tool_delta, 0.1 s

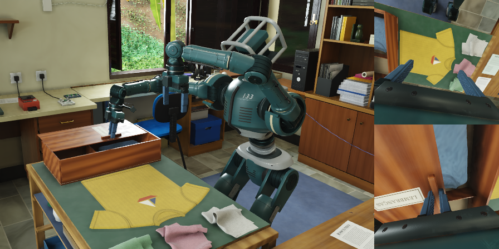R -337 627 1661, -15 98 -11, 58 0 -82, 14. L -34 384 1354, 0 100 0, 58 0 -81, 110. Base. Camera 764, 1 32 95, 100 -3 0

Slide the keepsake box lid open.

R501494499500500500494 L500500500 B500500500
